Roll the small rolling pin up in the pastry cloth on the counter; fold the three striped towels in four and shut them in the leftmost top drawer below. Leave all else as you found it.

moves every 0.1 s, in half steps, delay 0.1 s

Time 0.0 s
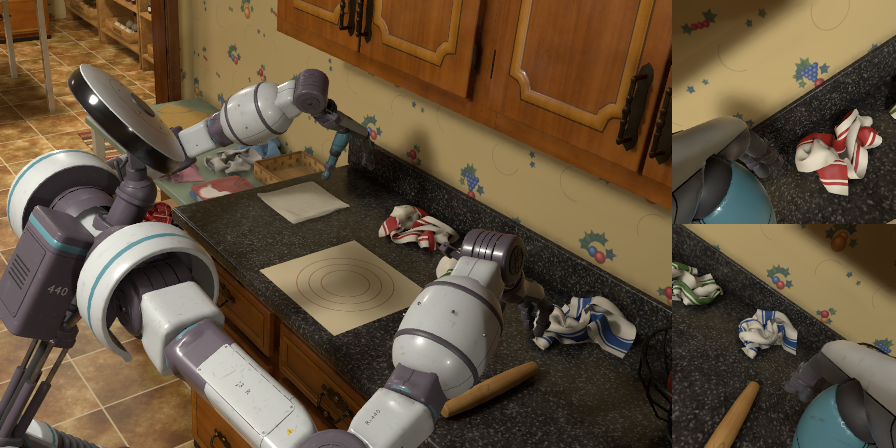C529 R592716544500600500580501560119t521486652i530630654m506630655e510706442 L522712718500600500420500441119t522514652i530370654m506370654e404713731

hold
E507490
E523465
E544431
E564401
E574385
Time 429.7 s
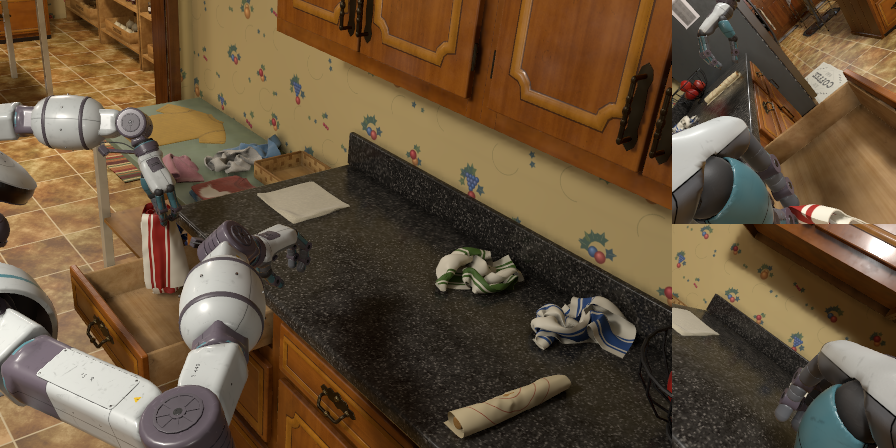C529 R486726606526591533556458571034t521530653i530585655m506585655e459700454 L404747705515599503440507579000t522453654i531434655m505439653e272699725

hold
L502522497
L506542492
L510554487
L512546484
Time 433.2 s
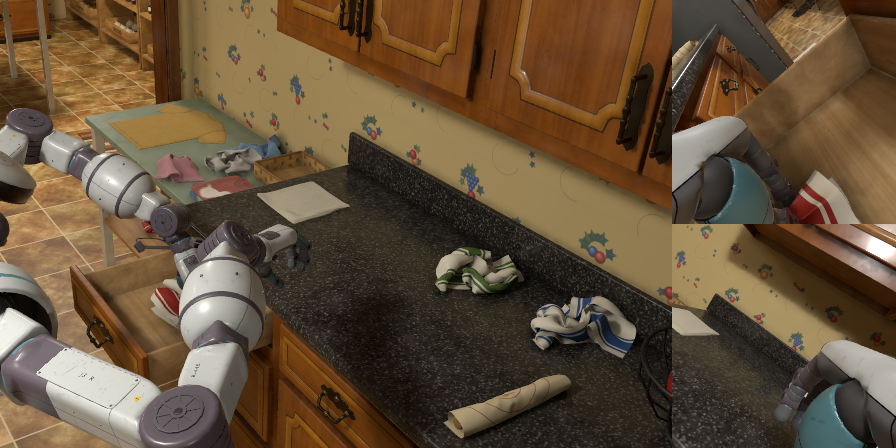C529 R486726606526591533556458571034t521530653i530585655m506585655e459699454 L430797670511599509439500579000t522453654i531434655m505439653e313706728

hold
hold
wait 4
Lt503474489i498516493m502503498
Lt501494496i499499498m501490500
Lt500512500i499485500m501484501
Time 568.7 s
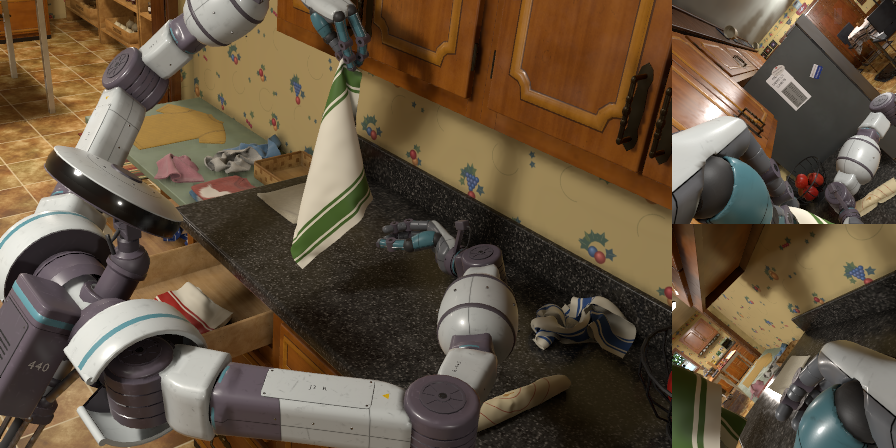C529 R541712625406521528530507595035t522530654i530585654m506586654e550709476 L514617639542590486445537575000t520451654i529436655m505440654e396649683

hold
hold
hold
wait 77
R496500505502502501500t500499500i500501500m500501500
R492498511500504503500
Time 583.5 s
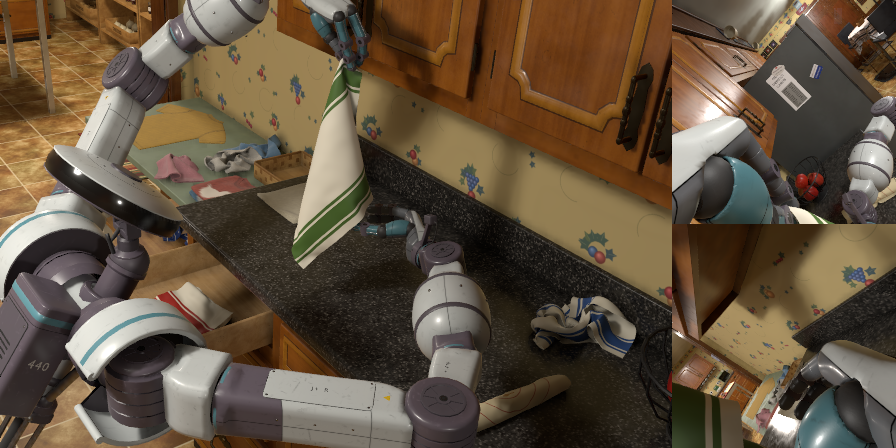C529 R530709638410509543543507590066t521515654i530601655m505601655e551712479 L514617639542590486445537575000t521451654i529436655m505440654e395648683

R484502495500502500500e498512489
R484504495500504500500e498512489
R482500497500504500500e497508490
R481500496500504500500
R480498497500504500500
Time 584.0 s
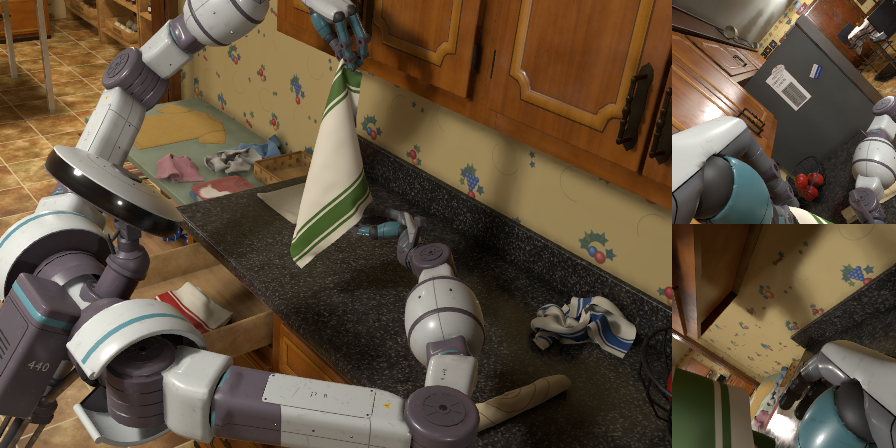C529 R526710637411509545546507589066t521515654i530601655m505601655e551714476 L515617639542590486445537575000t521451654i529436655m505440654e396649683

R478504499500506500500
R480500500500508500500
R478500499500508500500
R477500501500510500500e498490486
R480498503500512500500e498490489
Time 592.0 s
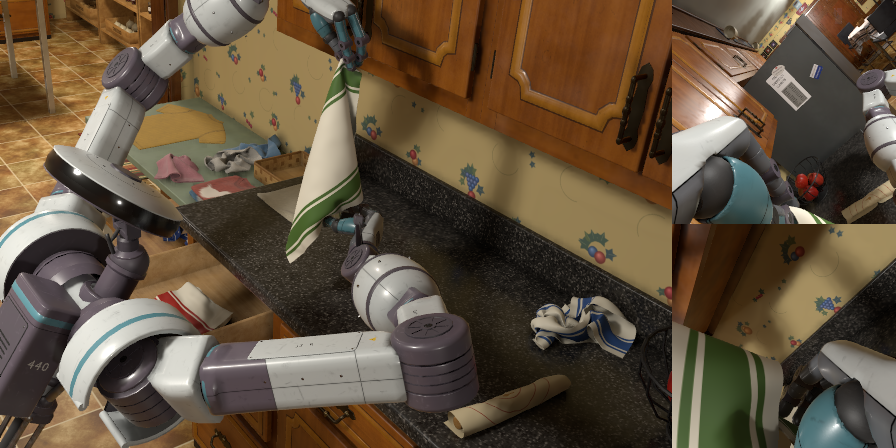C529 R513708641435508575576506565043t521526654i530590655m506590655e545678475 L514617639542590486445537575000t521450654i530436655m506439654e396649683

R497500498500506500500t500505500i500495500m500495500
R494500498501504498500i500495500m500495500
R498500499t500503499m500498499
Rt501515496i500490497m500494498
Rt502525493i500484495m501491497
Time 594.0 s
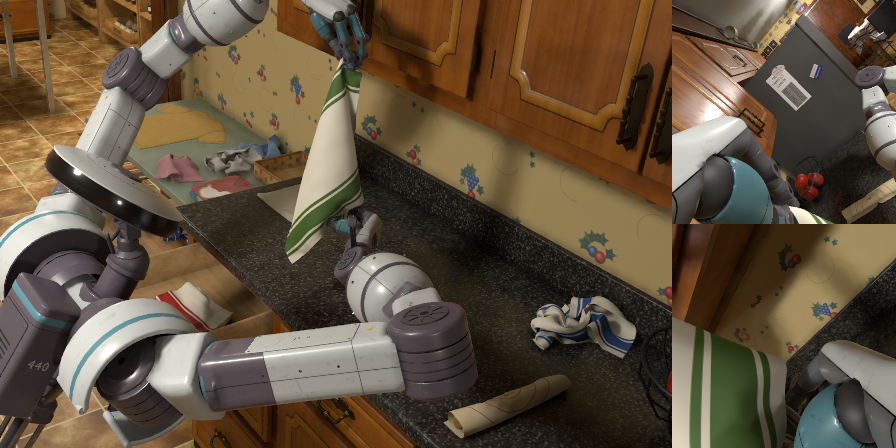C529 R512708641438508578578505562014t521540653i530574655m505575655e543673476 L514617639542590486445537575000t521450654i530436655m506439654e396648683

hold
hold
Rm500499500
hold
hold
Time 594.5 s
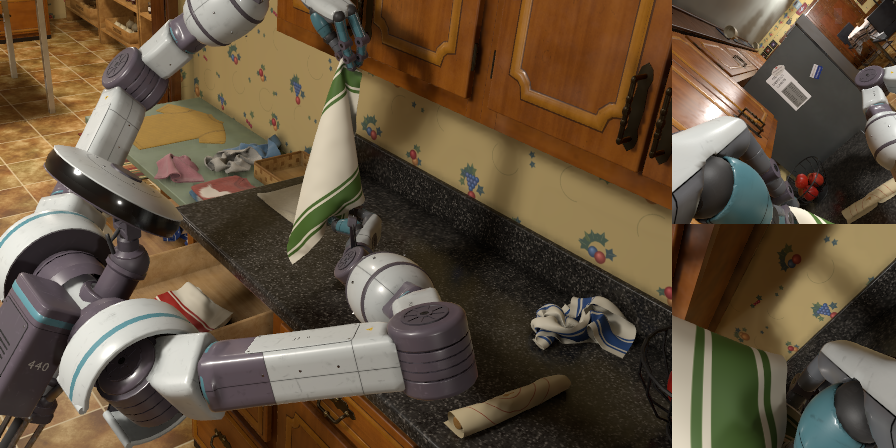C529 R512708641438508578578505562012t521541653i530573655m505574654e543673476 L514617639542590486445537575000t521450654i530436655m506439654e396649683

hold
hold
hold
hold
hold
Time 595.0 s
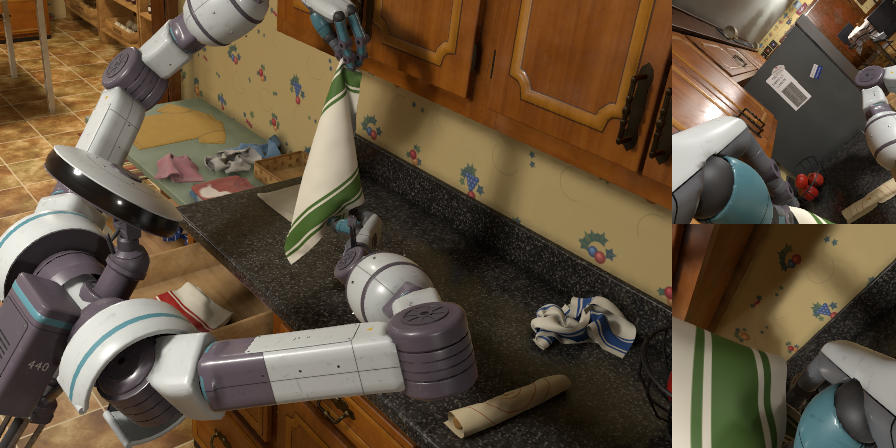C529 R512708641438508578578505562012t521541653i530573655m505574654e543673476 L514617639542590486445537575000t521450654i530436655m506439654e396649683

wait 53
R502500497
R505498494
R506498492t500499500i500502500m500502500
R504496491
R507498490t500495500i500506500m500505500
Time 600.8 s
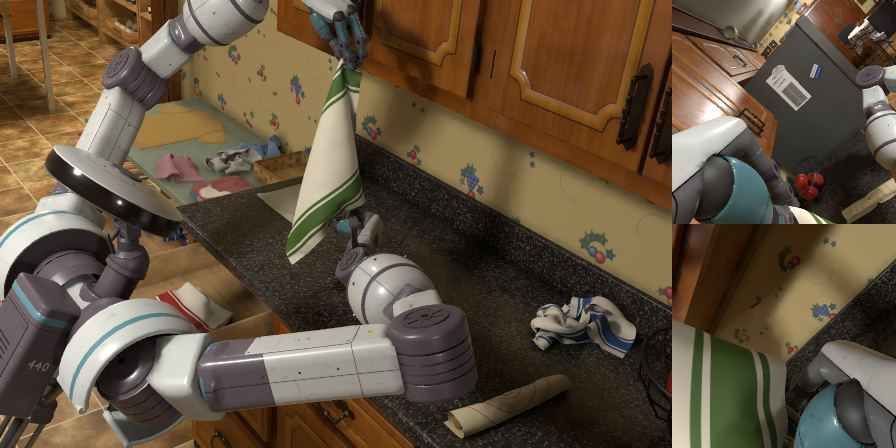C529 R513708640438508578578505562012t521541653i530574655m505574654e543674474 L514617639542590486445537575000t521450654i530436655m506439654e396649683

R508496489t500499500i500502500m500502500
R510498487t500496500i500504500m500504500e496500485
R510496487t500497500i500503500m500504500
R508496489
R508498489t500499500i500501500m500501500
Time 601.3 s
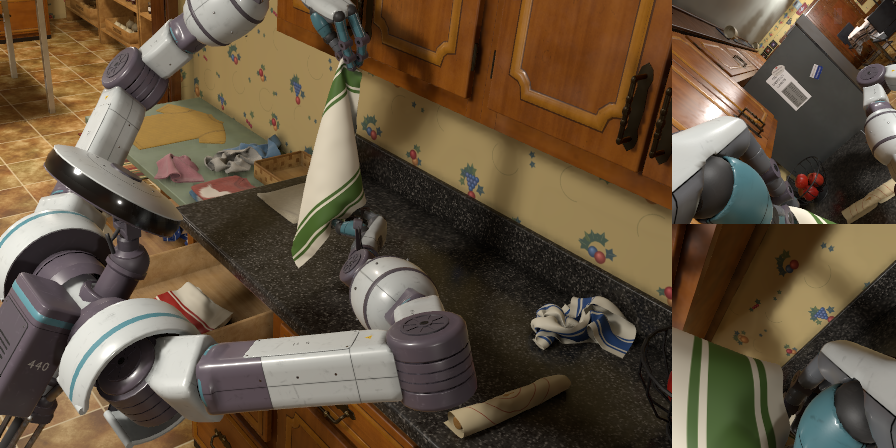C529 R515707637438508578578505562022t521537653i530579655m505580654e542674470 L514617639542590486445537575000t521450654i530436655m506439654e395648683

R507498490
R509498492
R508498493
R506498492
hold
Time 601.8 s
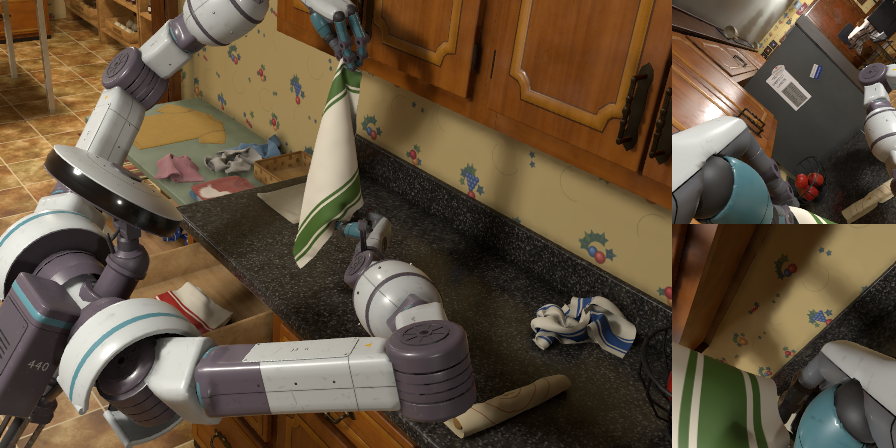C529 R517707635438508578578505562025t521536653i530580655m505581654e542676467 L514617639542590486445537575000t521450654i530436655m506439654e395648683

hold
hold
hold
hold
hold
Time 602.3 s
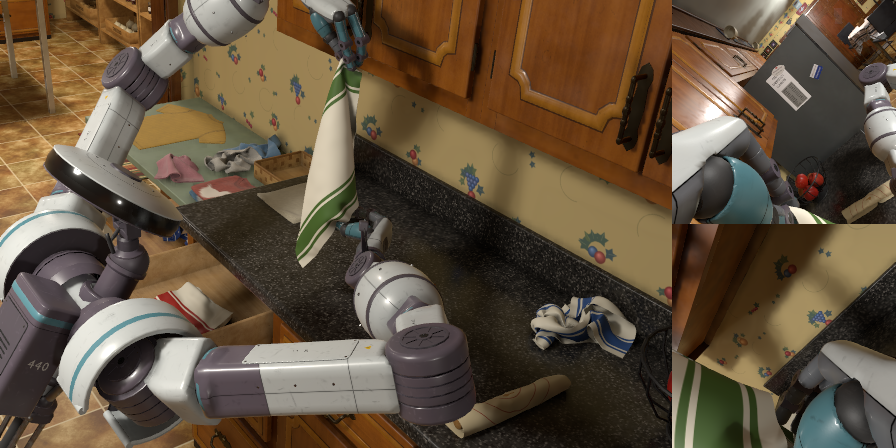C529 R518706634438508578578505562025t521536653i530580655m505581654e542676466 L514617639542590486445537575000t521450654i530436655m506439654e395648683

hold
hold
hold
hold
hold
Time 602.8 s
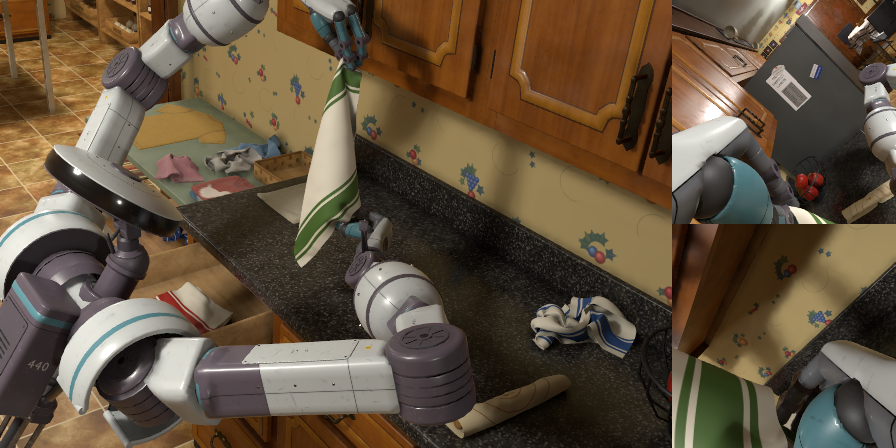C529 R518706634438508578578505562025t521536653i530580655m505581654e542676466 L514617639542590486445537575000t521450654i530436655m506439654e395648683

hold
hold
hold
hold
hold
hold
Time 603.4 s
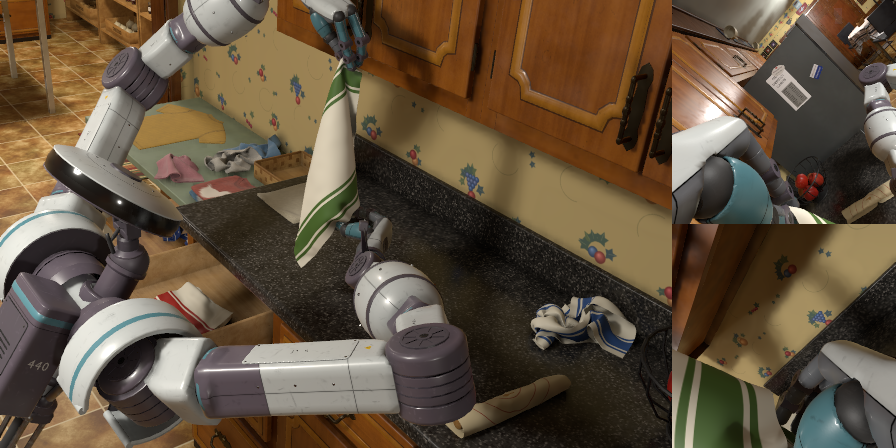C529 R518706634438508578578505562025t521536653i530580655m505581654e542676466 L514617639542590486445537575000t521450654i530436655m506439654e395648683

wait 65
Rt500502500i500498500m500499500
Rt500505500i500495500m500496500
Rt500505500i500495500
Rt500505500i500495500m500496500
Rt500504500i500495500m500496500
Rt500504500i500495500m500496500
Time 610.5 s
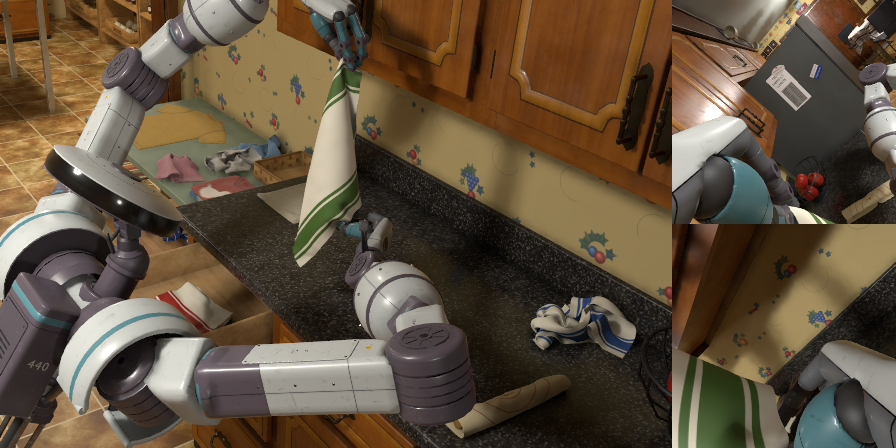C529 R518706634438508578578505562014t521541653i530574655m505576654e542676466 L514617639542590486445537575000t521450654i530436655m506439654e395648683

Rt500504500i500495500m500496500
Rt500504500i500494500m500496500
Rt500505500i500494500m500496501
Rt500505500i500494500m500496501
Rt500505500i500494499m500495500
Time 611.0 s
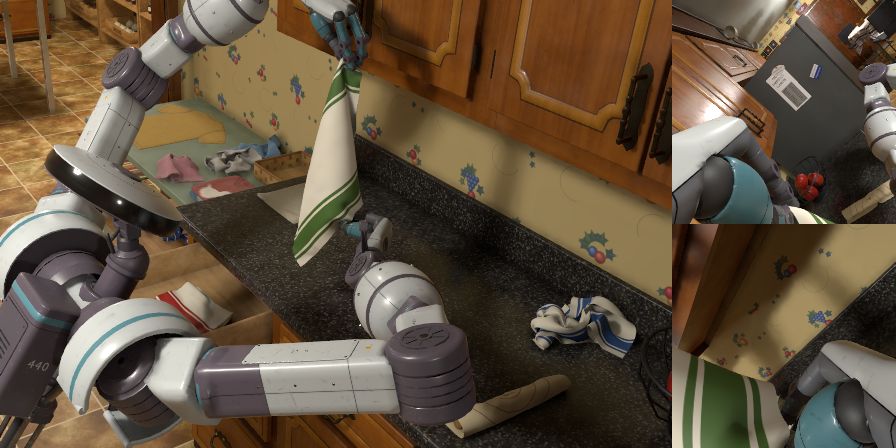C529 R518706634438508578578505562001t521547653i530567655m505570655e542676466 L514617639542590486445537575000t521450654i530436655m506439654e395648683

Rt500506500i500494499m500494500
Rt500507499m500494499
Rt501504499i499496499m500497500
Rt502516495i499488496m501496498
Rt503528489i498480492m501492496
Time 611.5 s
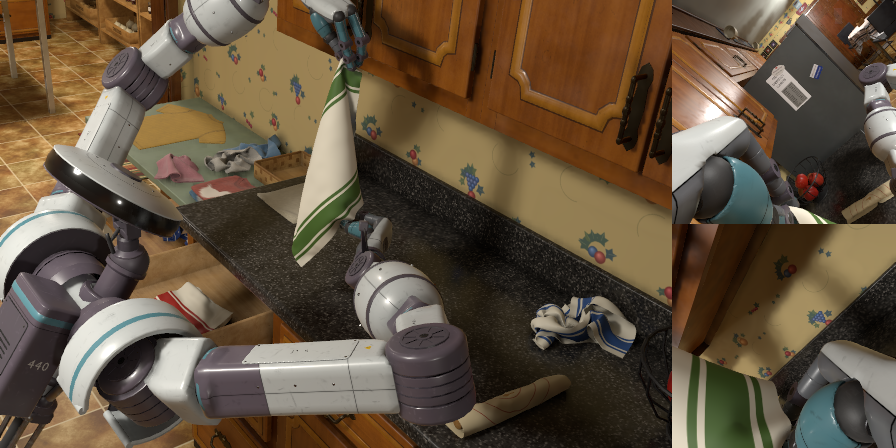C529 R518706634438508578578505562000t521548654i530565656m505564655e542676466 L514617639542590486445537575000t521450654i530436655m506439654e395648683

Rt505538483i498474488m501490494
Rm501490494
hold
hold
hold
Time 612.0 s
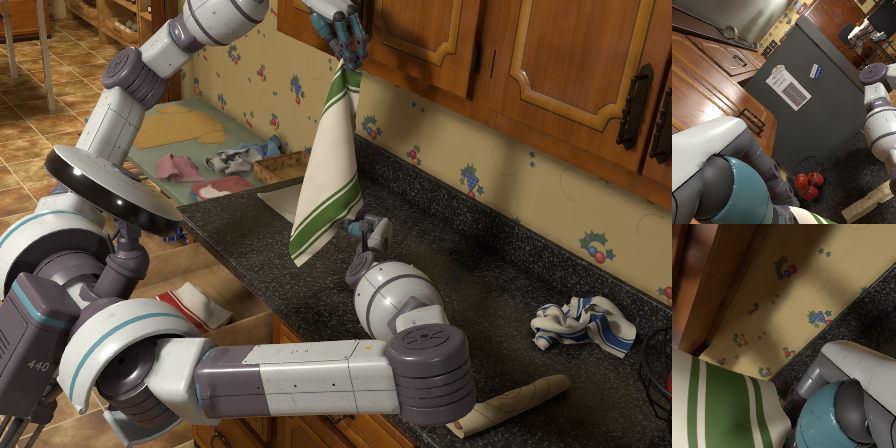C529 R518706634438508578578505562000t520552654i530563655m506563654e542676466 L514617639542590486445537575000t521450654i530436655m506439654e395648683

hold
hold
hold
R509498492498500499500 L499502502500498500500
R516494482498498496500 L495502504497496500500
R523492475495496494500 L492502504497494500500
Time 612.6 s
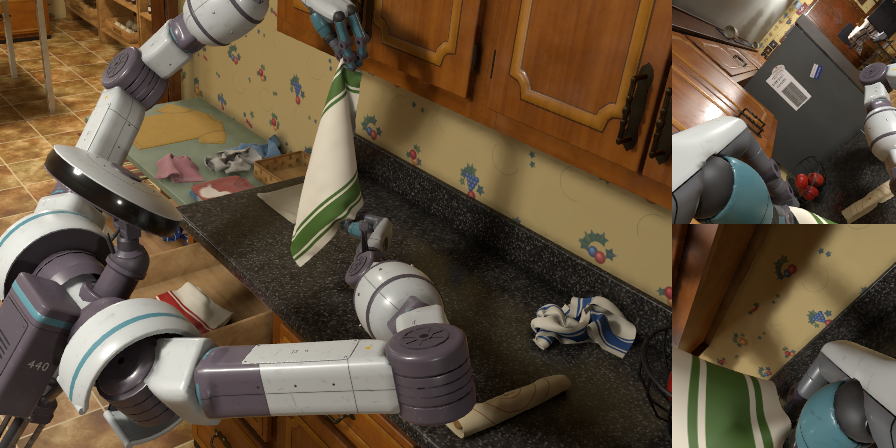C529 R518706633438508578578505562000t520552654i530563655m506563654e542676466 L514617639542590486445537575000t521450654i530436655m506439654e395648683

R526492472493494492500 L493504502497492500500
R528490469494494491500 L494504505497492500500
R529492467494494491500 L494506508497492500500
R529492467494494491500 L492506507497492500500
R529492467494494491500 L491506506497492500500
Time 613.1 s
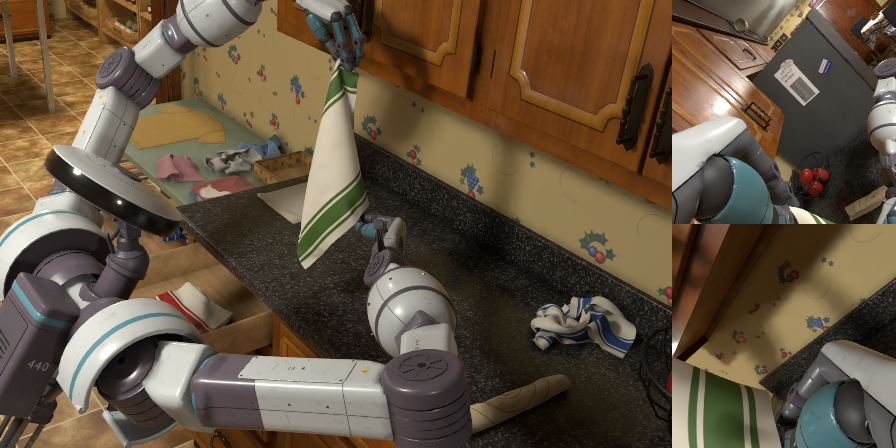C529 R524705627435515575576503565000t520552653i530564655m506563654e540682456 L513618640543589486441539570000t521450654i530436655m506439654e391649685

R528490469494494491500 L491502506497492500500
R527490470494494491500 L494502505497492500500
R523492475495496494500 L494502505497494500500
R518494479496496495500 L495504504497494500500
R511496488 L498502503
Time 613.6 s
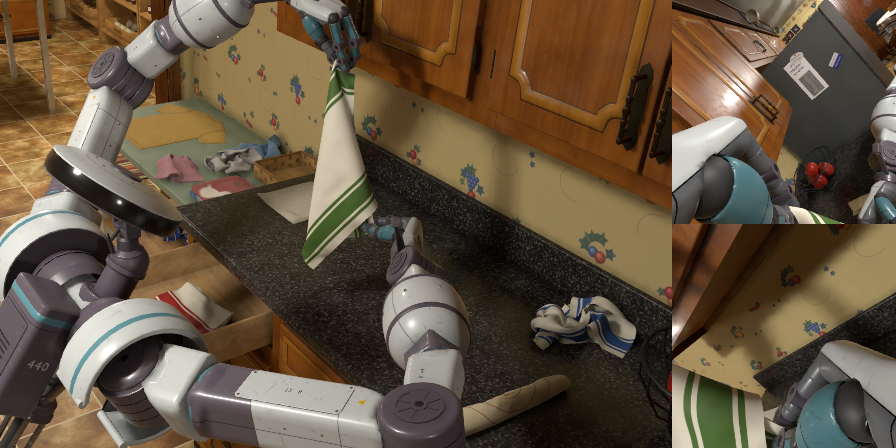C529 R531703618433524570573501569000t520552653i530564655m506563654e538690448 L511619642543589487435541565000t521451654i530436655m507439654e386650686

L499500502
hold
hold
hold
hold
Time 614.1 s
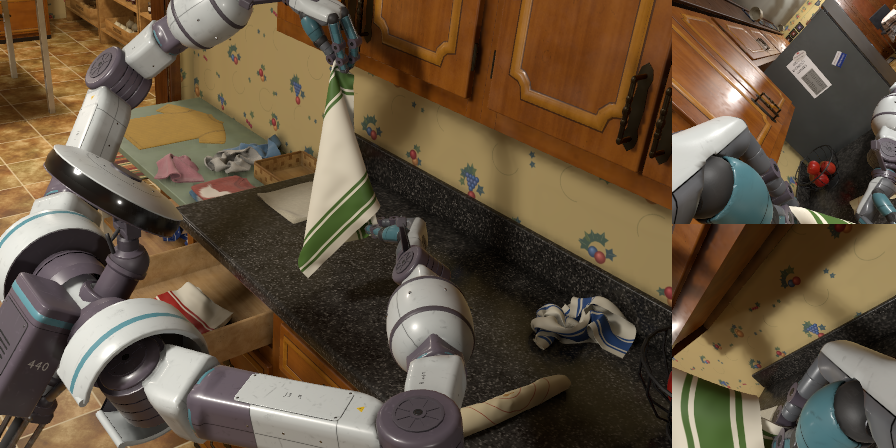C529 R533702617433526569572500570000t520552653i530564655m506563654e538692447 L510619642543589487434541563000t521451654i530436655m507439654e385650686

hold
hold
hold
hold
hold
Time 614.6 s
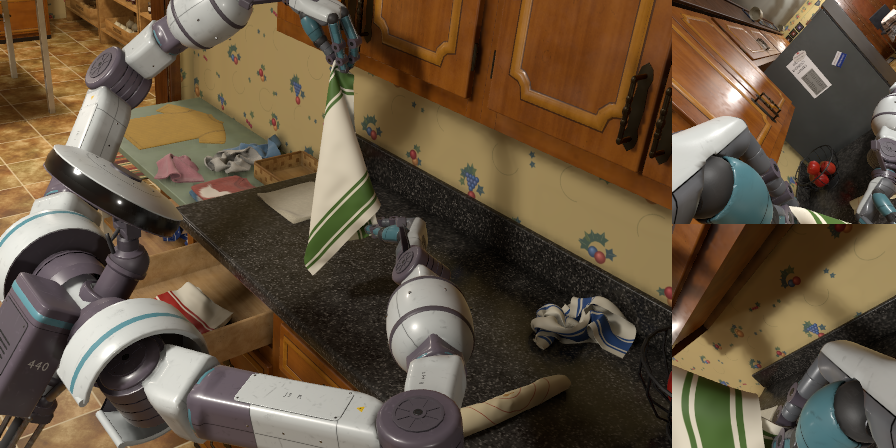C529 R533702617433526569572500570000t520552653i530564655m506563654e538692447 L510619642543589487434541563000t521451654i530436655m507439654e385650686

hold
hold
hold
hold
hold
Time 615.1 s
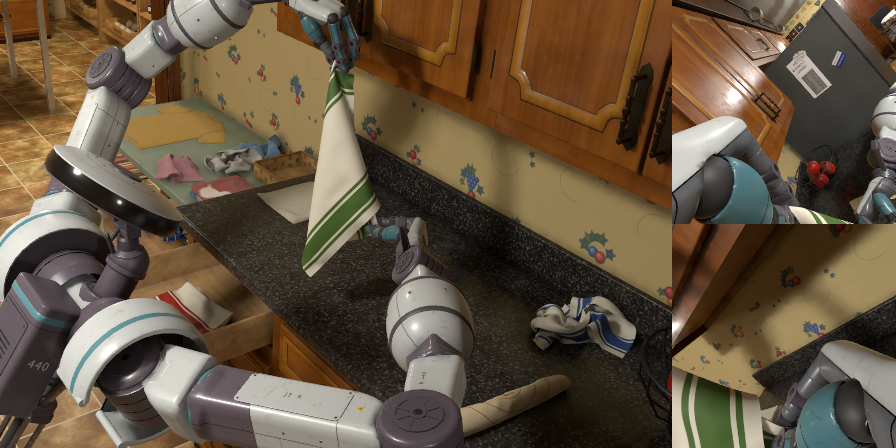C529 R533702617433526569572500570000t520552653i530564655m506563654e538692447 L510619642543589487434541563000t521451654i530436655m507439654e385650686

hold
hold
hold
hold
hold
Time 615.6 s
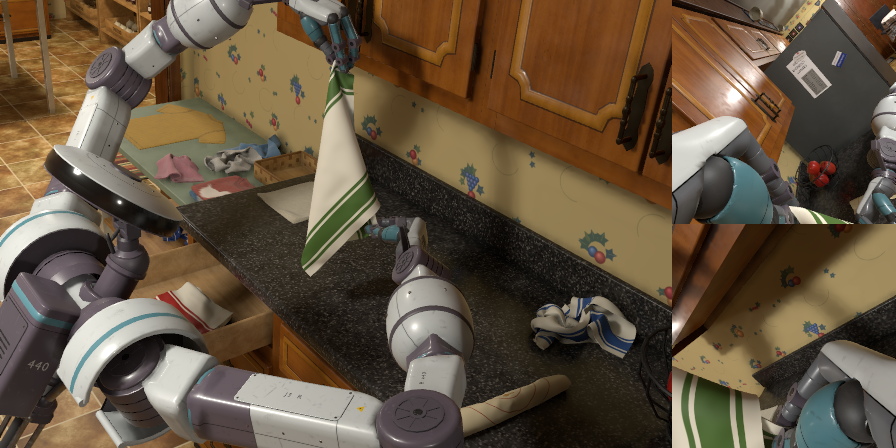C529 R533702617433526569572500570000t520552653i530564655m506563654e538692447 L510619642543589487434541563000t521451654i530436655m507439654e385650686

hold
hold
hold
hold
hold
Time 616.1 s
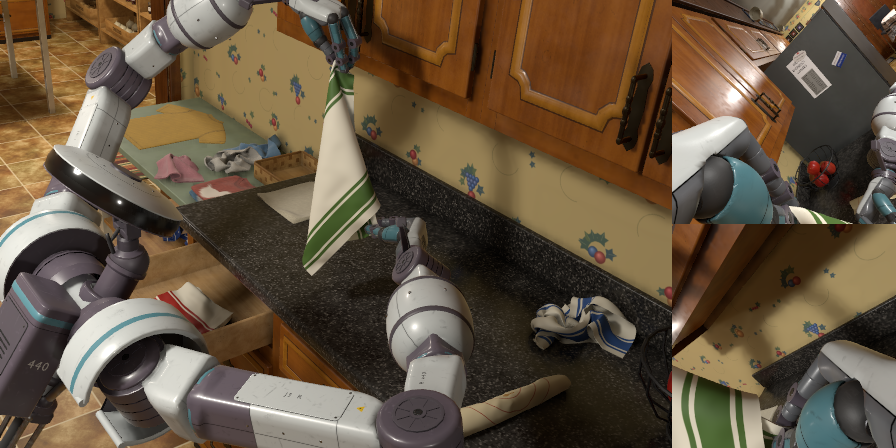C529 R533702617433526569572500570000t520552653i530564655m506563654e538692447 L510619642543589487434541563000t521451654i530436655m507439654e385650686

hold
hold
hold
hold
hold
hold
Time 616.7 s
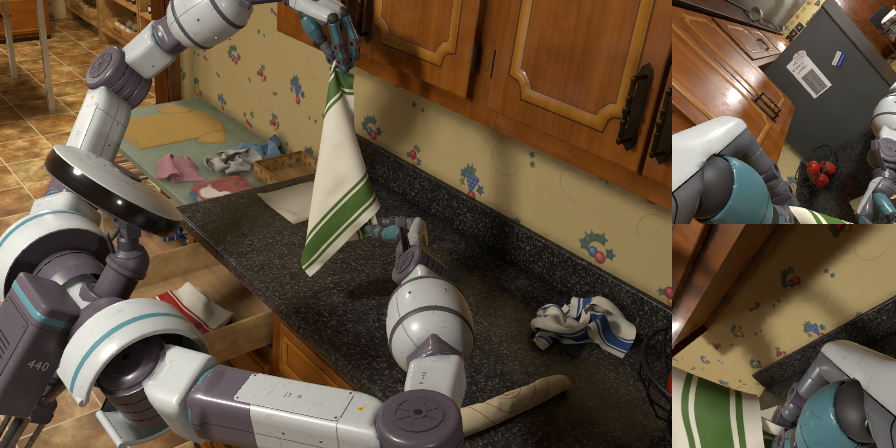C529 R533702617433526569572500570000t520552653i530564655m506563654e538692447 L510619642543589487434541563000t521451654i530436655m507439654e385650686

hold
hold
hold
hold
hold
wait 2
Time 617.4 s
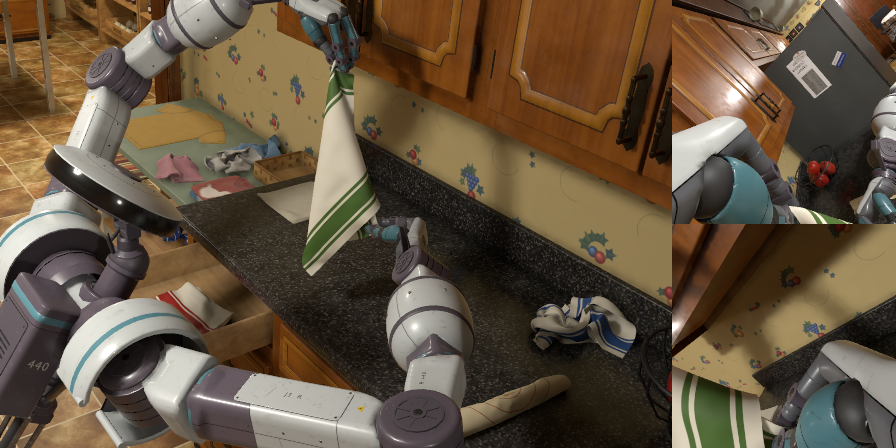C529 R533702617433526569572500570000t520552653i530564655m506563654e538692447 L510619642543589487434541563000t521451654i530436655m507439654e385650686

R502500494498500496500 L496506502500496500500
R505498486497502490500 L491514506498492499500
R503494482495502486500 L487518508498490499500
R502494484495504486500 L485518506498490499500
R505494484495504486500 L487518508498490499500
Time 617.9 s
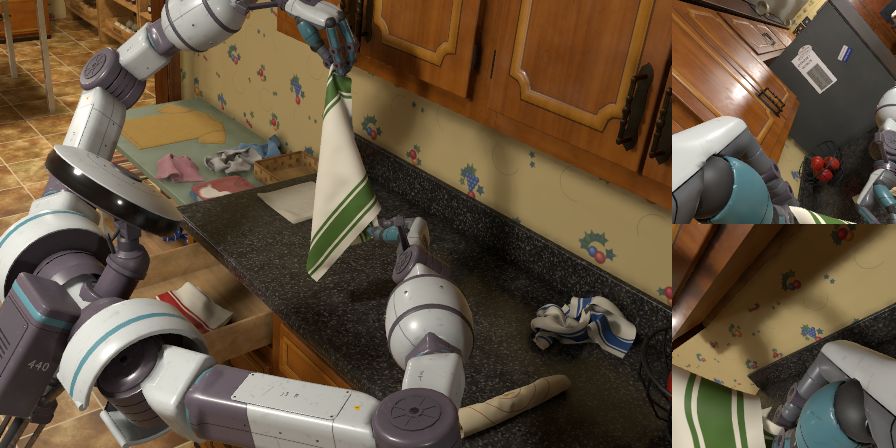C529 R534702614435530569572498569000t519552653i530564655m506563654e537689445 L509622643544589488432542560000t521451654i530436655m507439654e382651687

R506494482494504485500 L488520509497490498500
R506494482494502485500 L487522508497488498500
R503494482494502485500 L484522508497488498500
R501494481492504484500 L484522508497486498500
R503490480493504482500e476460482 L486524509497486498500
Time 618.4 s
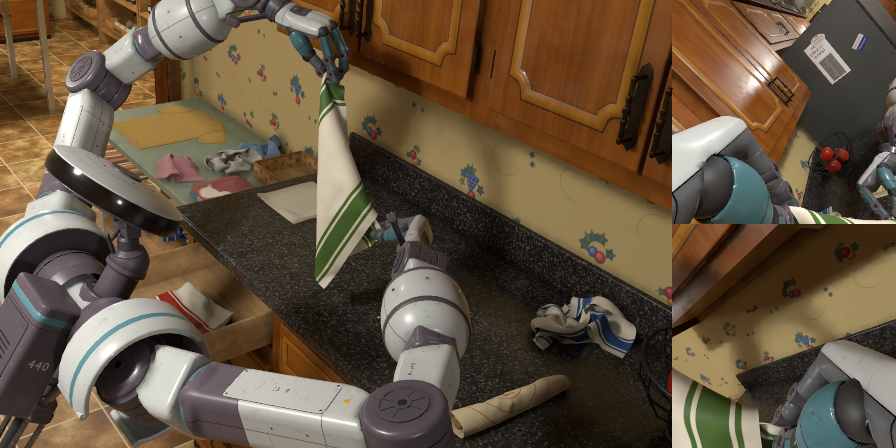C529 R535701609442542570574491567000t519552653i530564655m506563654e533683441 L506628646547588491426545551000t521451654i530436655m507439654e373653689

R504490481493504482500 L483526510497486498500
R504492481493504482500 L482526511497486498500
R501490481491504481500 L484526511498486499500
R503490480493506480500 L484528511498484499500
R503488480493506480500 L481528509497484498500
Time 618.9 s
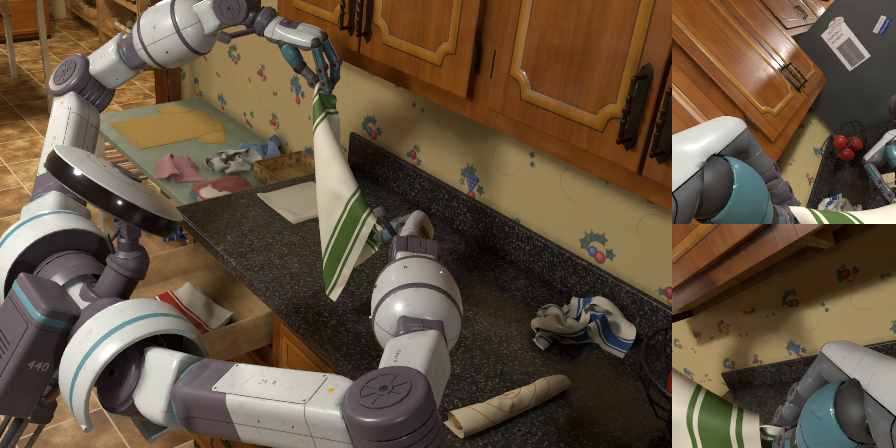C529 R536700605451554569574484565000t519552653i530564655m506563654e527674437 L502634648549587494422547541000t521451654i530436655m507439654e363656691

R503488480491504478500 L480528510495484496500
R501488481490504480500 L480530513497484498500e462518504
R500488483491506478500 L480530513497484498500e465518504
R500486483491506478500 L482530511497484498500
R497482483493504480500 L482530511497484498500
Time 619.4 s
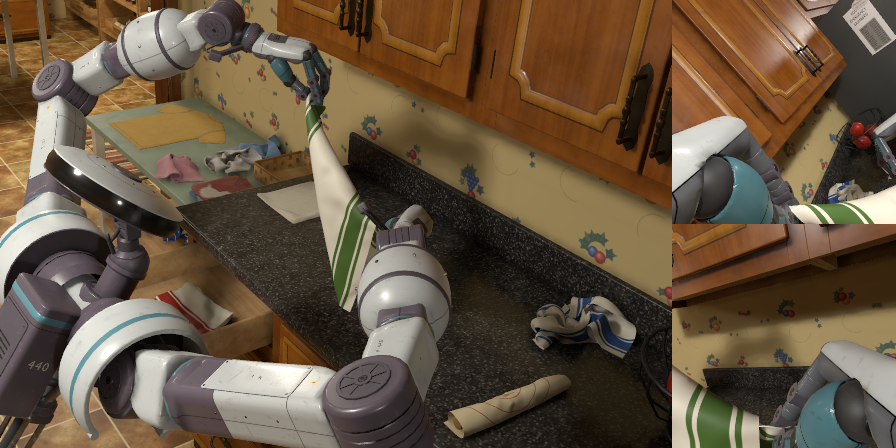C529 R538697599467567567574474562000t519552653i530564655m506563654e521667433 L497642652552585499418550527000t521451654i530436655m507439654e353660691

R495484486493504480500 L482530511497482498500
R496484489491506478500 L482530511497482498500
R493482492491506478500 L482530511497484498500
R490480493491506478500 L480532513497484498500
R490480493491504478500 L480532513497482498500
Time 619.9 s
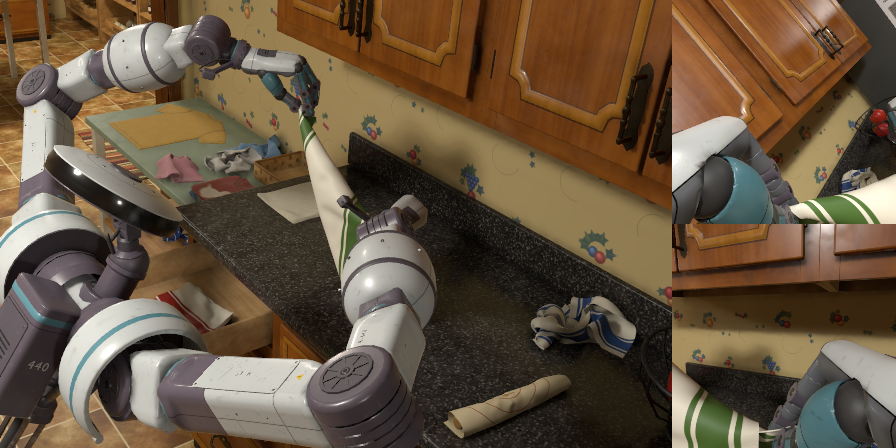C529 R537693596483576563571465561000t519552653i530563655m506563654e516662431 L492650655554584504416553513000t522451654i530436655m507439654e343663691

R493478492493504480500 L482530511497482498500
R493478492493506480500 L483528510497484498500
R492478494491506481500 L483530510497484500500
R490478497491504481500 L482528511498484499500
R490478497491504481500 L482528511497484498500
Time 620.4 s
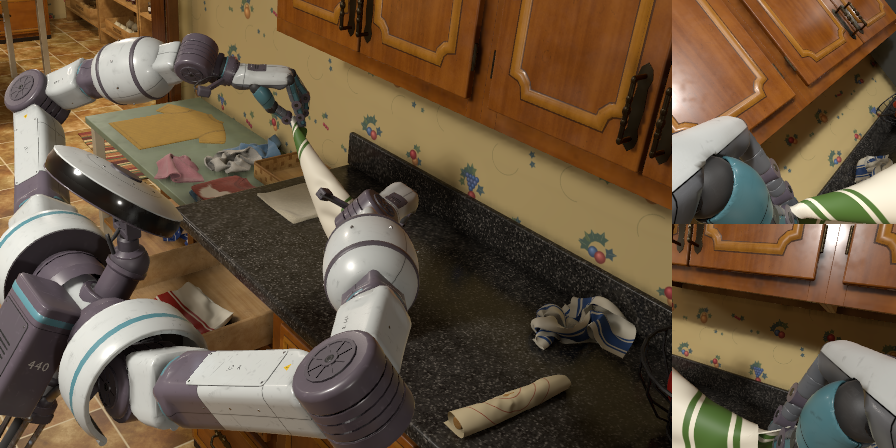C529 R536688594500582558566457561000t519552653i530563655m506563654e512656431 L488658658554584510416554498000t522451654i529436655m507439654e336667691

R488478499493506480500 L483528510497484498500
R487478500493504482500 L483528510497484498500
R486480502493504482500 L486526509498486499500e486520505
R486480502493504482500 L486526509498486499500
R485482506493504482500 L486524509498486499500
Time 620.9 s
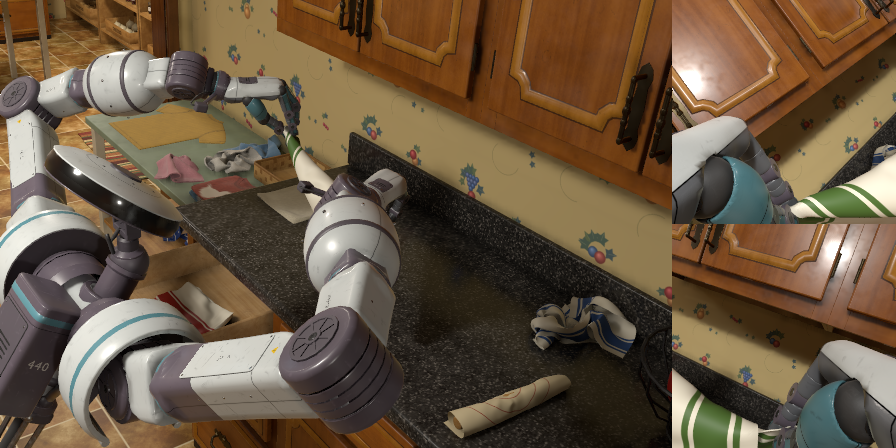C529 R533682593516584552561450562000t519553653i530563655m506563654e508649432 L484665661554583515419556486000t522451654i529436655m507439654e332671691

R485480506495504484500 L486524509497486498500
R484480508494504485500 L487522508496488499500
R483482510495504486500 L487522508497488500500
R483484510495504486500 L490518507498490499500
R486486509495504486500 L490518507498490499500
